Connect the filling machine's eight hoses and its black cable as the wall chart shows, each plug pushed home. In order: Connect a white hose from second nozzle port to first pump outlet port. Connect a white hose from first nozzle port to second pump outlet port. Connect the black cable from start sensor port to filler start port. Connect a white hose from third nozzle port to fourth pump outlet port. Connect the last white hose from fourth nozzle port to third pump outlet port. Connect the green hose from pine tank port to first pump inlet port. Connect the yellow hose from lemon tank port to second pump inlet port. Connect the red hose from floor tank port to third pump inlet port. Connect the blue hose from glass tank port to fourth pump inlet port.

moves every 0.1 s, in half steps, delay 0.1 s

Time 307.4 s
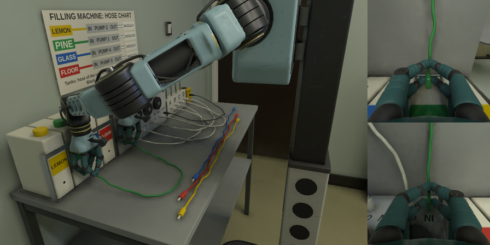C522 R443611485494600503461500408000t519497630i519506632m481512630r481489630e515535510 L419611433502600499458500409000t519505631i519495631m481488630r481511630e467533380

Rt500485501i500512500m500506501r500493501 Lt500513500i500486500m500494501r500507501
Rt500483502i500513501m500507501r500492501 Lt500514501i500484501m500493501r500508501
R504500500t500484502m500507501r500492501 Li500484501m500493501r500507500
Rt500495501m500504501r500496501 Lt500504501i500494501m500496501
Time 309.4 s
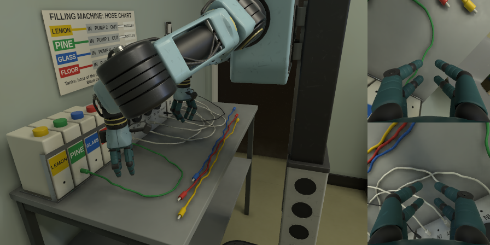C522 R502598515499600497412498453021t519481631i519519631m481519631r481481631e566533564 L456598411504600502525501403022t519519631i519481631m481481631r481519631e485518343

R628508592498550496500 L571516453499448498500
R627510590498550496500 L570520452501448497500
R625510591498550496500 L570522452501448497500
R624510592498550496500 L570524452501448497500
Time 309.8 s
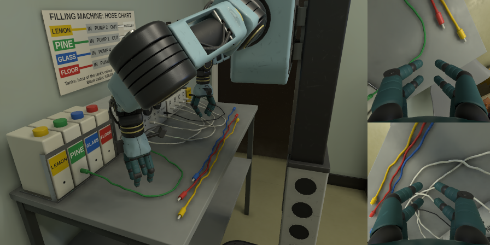C522 R524600531499600496402499481021t519481631i519519631m481519631r481481631e590517569 L468602403504600503554501416022t519519631i519481631m481481631r481519631e492512337

R624510592499550498500 L568526451499448498500
R623512590499550498500 L568528451499448498500
R623512590500548500500 L566528451500450500500
R617512588500546500500e553412466 L563526455500454500500
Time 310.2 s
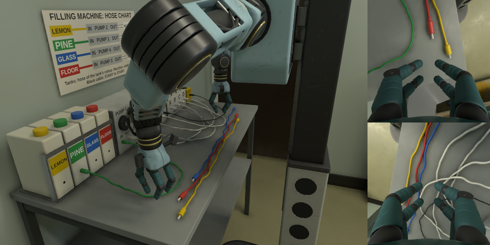C522 R544602547499600495401499511021t519481631i519519631m481519631r481481631e604497565 L480606395503600504577500436022t519519631i519481631m481481631r481519631e497506333

R609510583500542500500 L556524458500458500500
R589508568500536500500 L545520467500466500500
R568508551502526499500 L531514476499476498500
R540504531502516499500 L518508486499486498500
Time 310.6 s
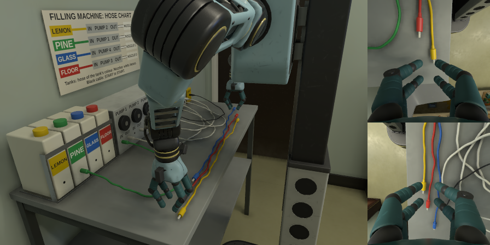C522 R561604559497600495406499533021t519481631i519519631m481519631r481481631e609488561 L488610389502600505589500455022t519519631i519481631m481481631r481519631e499503332

R519502513
L503502497500498500500
hold
hold
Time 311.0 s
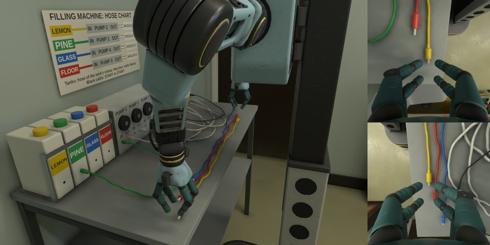C522 R566604563497600496408499539021t519481631i519519631m481519631r481481631e610486560 L490611387502600505592500460022t519519631i519481631m481481631r481519631e500502332

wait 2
R499500498
R498500496 L499500498
hold
R498500496
hold
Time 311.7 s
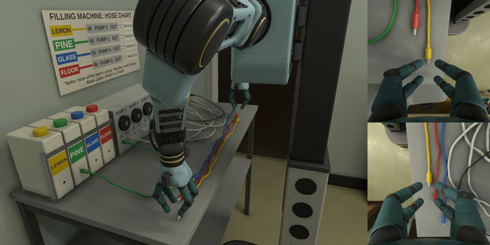C522 R565604563497600496408499539021t519481631i519519631m481519631r481481631e609486560 L490611387502600505592500460022t519519631i519481631m481481631r481519631e500502332

hold
hold
R498508490502500504500 L504504509
R495518483504500509500 L507506516
R491526475504500514500 L510508524
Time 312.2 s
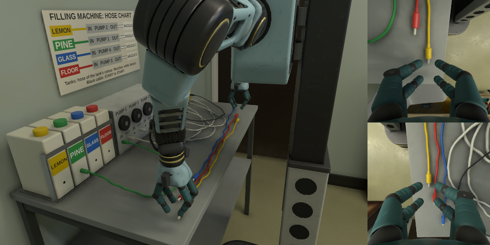C522 R565605562496600496408498539021t519481631i519519631m481519631r481481631e609487560 L490612388502600505592500460022t519519631i519481631m481481631r481519631e499503332

R491528474505500515500 L511508526
R491528474506500515500 L511510526
R490528472506500515500 L512510527
R489528474506500515500 L512510527
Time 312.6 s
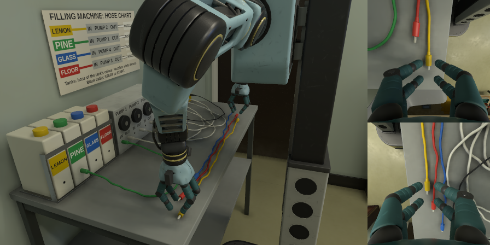C522 R563610558488599500409489539021t519481631i519519631m481519631r481481631e609491561 L492613392502600505592500460022t519519631i519481631m481481631r481519631e497508333

R489530474505500515500 L511508526
R490532478504500514500 L511508526
R494534481504500509500 L511510526
R502532486502502505500 L510514524
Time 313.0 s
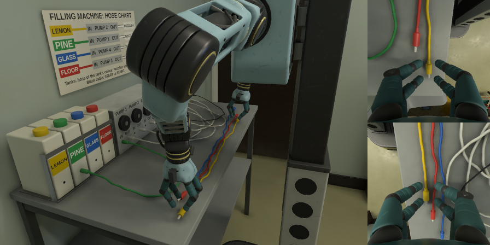C522 R561616554480598502410480539021t519481631i519519631m481519631r481481631e609496562 L494615397502600505592500460022t519519631i519481631m481481631r481519631e495513335

R509528490501504502500 L509518520
R510520493496506491500 L507522512
R508512499491508480500 L505526507
R503508501487506471500 L503526503
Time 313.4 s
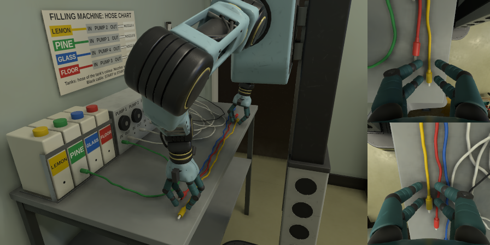C522 R562620552481598502411482541021t519481631i519519631m481519631r481481631e607500564 L495618400502600505592500460022t519519631i519481631m481481631r481519631e494518337

R498506501486502467500 L502522499
R497504497488500477500 L500514500
L500506500
R499502498
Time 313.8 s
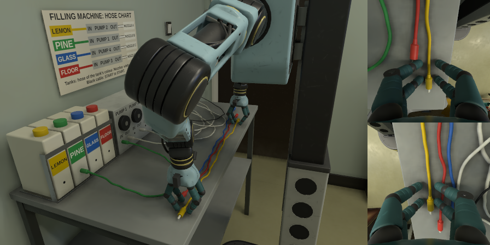C522 R562621553497600495410499543021t519481631i519519631m481518631r481482631e604502565 L495621400502600505592500460022t519519631i519481631m481482631r481519631e494520337

R501502497499500498500
hold
hold
R500502500t500505500i500495500m500495500r500505500 Lt500495500i500505500m500504501r500496501
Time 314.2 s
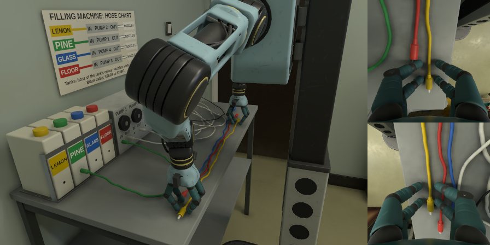C522 R562621552498600495410501543021t519481631i519519631m481519631r481482631e604502565 L496621400502600504592500460022t519519631i519481631m481482631r481519631e494520337

hold
Rt500505500i500495500m500495500 Lt500495500m500504500r500496500
Rt500505500i500495500m500494500r500505500 Lt500495500i500505500m500506500r500494500
Rt500505500i500495500r500505500 Lt500495500i500505500m500506499r500494499
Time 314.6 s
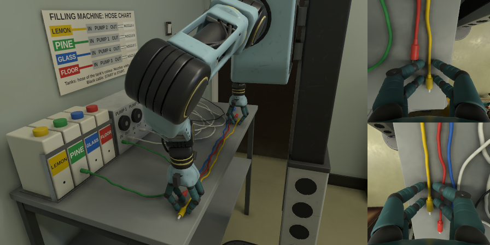C522 R562621553498600495410501543012t519486631i519514631m481517631r481486631e604502565 L495621401502600504592500460012t519514631i519485631m481484631r481516631e494520337

Rt500505500i500495500m500494500r500505500 Lt500495500m500506500r500494500
Rt500505500i500495500m500499499r500499500 Lt500495500i500505500m500501500r500499500
Rt500505500i500495500m500499499 Lt500495500i500505500
Rt500505500i500495500r500499499 Lt500495500
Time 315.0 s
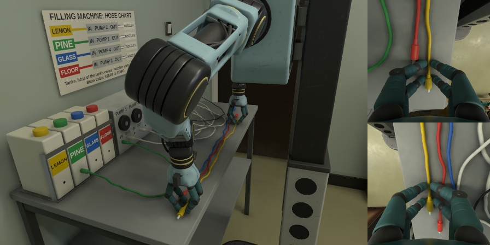C522 R562621553498600495410500543002t519491631i519509631m481516632r481488632e604502565 L495621401502600504592500460003t519509631i519490631m481486632r481514632e494520337

Rt500506500i500494500 Lt500494500i500505500
Rt500507499i500493499m500499500 Lt500493499i500507499
Ri500492499
Rt500515492i500477488m500480492r500519492 Lt500490495i500513494m500510496r500490496
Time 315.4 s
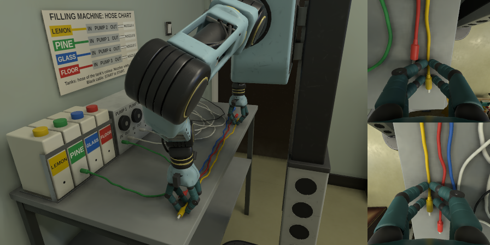C522 R562621552498600495410501543000t519494633i519509633m481517631r481487631e604502565 L496621401502600504592500460000t519506633i519490633m481486631r481514631e494520337

Rt500527482i500461471m500463478r500536478 Lt500477486i500531480m500530484r500471484
Rt500535472i500452453m500454462r500545462 Lt500467476i500544463m500543468r500457468
Rt500534473i500453454m500455463r500543463 Lt500464472i500547456m500545462r500455462
Rt500532475 Li500546457
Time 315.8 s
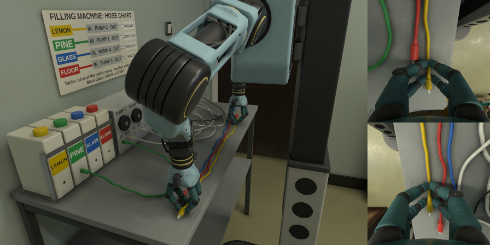C522 R562621552498600494410501543000t519497631i519507633m481514631r481490630e604502565 L496621401502600505592500460000t519504632i519492632m481488631r481512631e494520337

Lt500466474m500544463
hold
Rm500456464
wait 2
R500474500 L496476500
R494444501501498502500 L486452504500502500500
R469416509501492502500 L457430517501510502500
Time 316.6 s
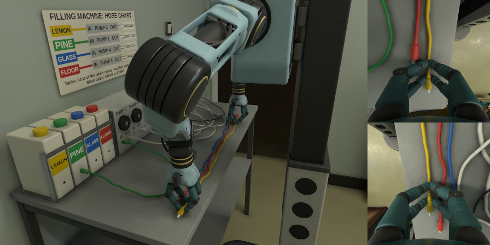C522 R561618553498600495410501543000t519498630i519507633m481513630r481490630e605500565 L495618401502600505592500460000t519504632i519493631m481488631r481511630e494518337

R442408517500486500500 L430428529500518500500
R407420528500478500500 L402432541500524500500i500544458
R382440534500470500500 L386440548500528500500
R366454533500466500500 L378446549502532499500e458514534
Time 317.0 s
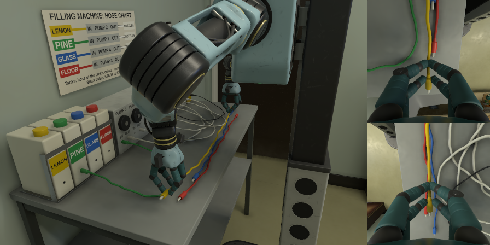C522 R548604556499600495405500533000t519498630i519507633m481513630r481490630e605498564 L480606407503600504586500449000t519504632i519494631m481488631r481511630e491516338

R361462526500462500500 L377450548502536499500
R360466505501456502500 L382456539500542500500
R363472482501450502500i500454455 L392466532501548502500
R373482455501446502500 L409476521501552502500
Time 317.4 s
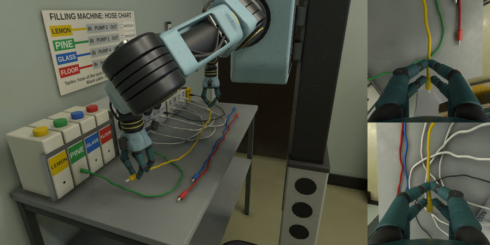C522 R524598559500600494400501508000t519498630i519507633m481513630r481490630e593510569 L460599414504600504571499430000t519504632i519494631m481488631r481511630e484519345

R384490435501444502500e396566507 L422486512501554502500
R396498417501444502500e393558499 L435496502501554502500
R406502406501444502500 L446502496501554502500
R410506400501444502500 L453506492501556502500
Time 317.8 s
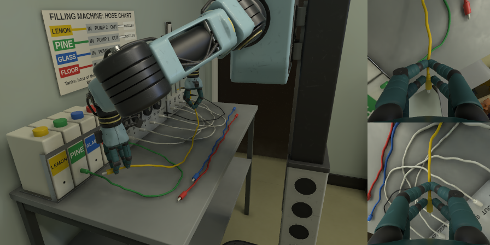C522 R505597546502600494403501474000t519498630i519507633m481513631r481490630e575521569 L447597416505600503546500411000t519504631i519494631m481488631r481511630e479521349

R413506396501444502500 L457506491501556502500
R414506394501444502500 L457508491499554503500
R414508389501444502500 L458508488499554503500
R415510387499444503500 L461510486500554500500
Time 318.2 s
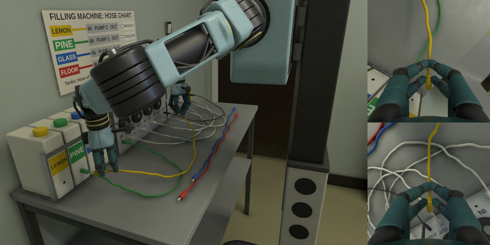C522 R490599528504600495417501444000t519498630i519507633m481513631r481490630e555529563 L439599414505600501514500401000t519504631i519494631m481488631r481511630e477522352

R415510382499444503500e385524433 L463510486500554500500
R417512381499446503500e387516423 L459514487500554500500
R415516387501448502500 L454520490501554502500
R409532418501452502500 L441534500501550502500
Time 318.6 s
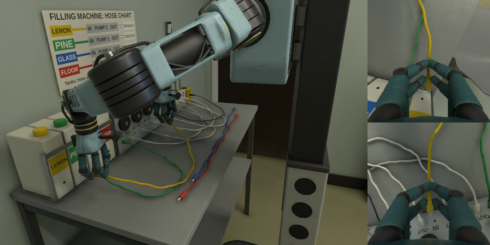C522 R475601508505600496440500420000t519498630i519507633m481513631r481490630e536533550 L432602412506600500482501402000t519504631i519494631m481488631r481511630e475524356

R405546452499458503500 L429546507499544503500
R417548486499470503500 L432546515499532503500t499467474
R437542506499480503500 L446538517499520503500
R465526511 L469522514499510503500
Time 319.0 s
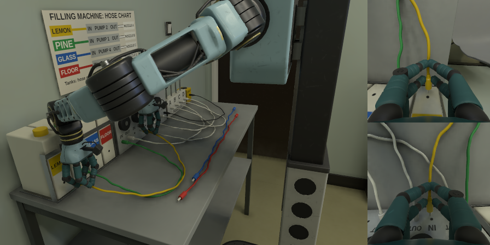C522 R459609502506600497458500409000t519498630i519507633m481513631r481490630e524535536 L420609413506600498461501408000t519504631i519494631m481488631r481511630e471528366

hold
R500502504
hold
hold
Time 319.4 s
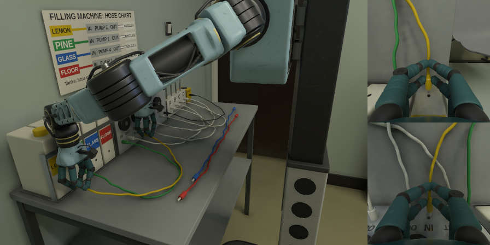C522 R458610503505600497459500409000t519498630i519507633m481513631r481490630e523535534 L418611414505600498459500409000t519504631i519493631m481488631r481511630e470529368

hold
hold
R503500503
R504498505 L503496503
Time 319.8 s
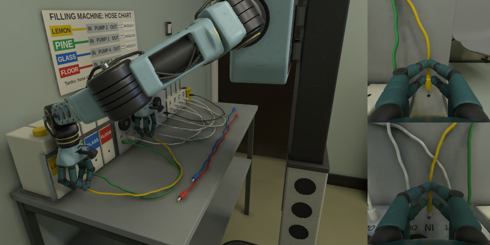C522 R457610503505600497459500409000t519498630i519507633m481513631r481490630e523535534 L418611414505600498460500409000t519504631i519493631m481488631r481511630e470529368

hold
hold
hold
hold
R495506504 L496500502500502500500
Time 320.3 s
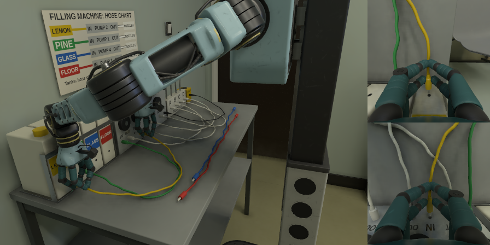C522 R458610503505600497459500409000t519498630i519507633m481513631r481490630e523535534 L418611414505600498460500409000t519504631i519494631m481488631r481511630e470529368

R492510506 L492502501500504500500
R488510507 L488502503
R490504507 L491502504
R492500506 L492500506
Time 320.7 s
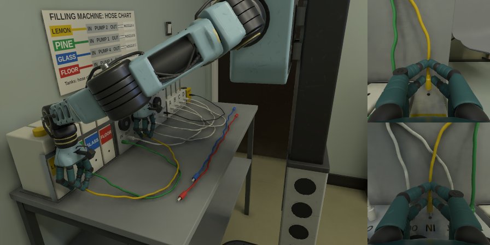C522 R456612504506600497459500409000t519498630i519507633m481513631r481490630e522535532 L416611415505600498458500409000t519504631i519494631m481488631r481511630e470529369

R493498505 L493498505
R493498505 L493496505
R490498507 L492498506
R490498507
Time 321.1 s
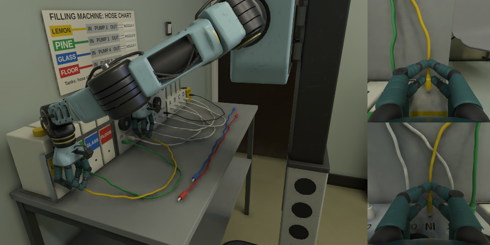C522 R455612505506600497459500409000t519498630i519507633m481513631r481490630e521535530 L415611415505600498458500409000t519504631i519494631m481488631r481511630e469530372

hold
hold
hold
R506498499
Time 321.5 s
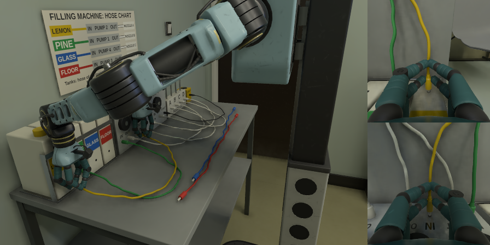C522 R455612505506600497459500409000t519498630i519507633m481513631r481490630e520535530 L415611415505600498458500409000t519504631i519494631m481488631r481511630e468530373

R519498494
R521500493
R517500495
L499496503501502502500
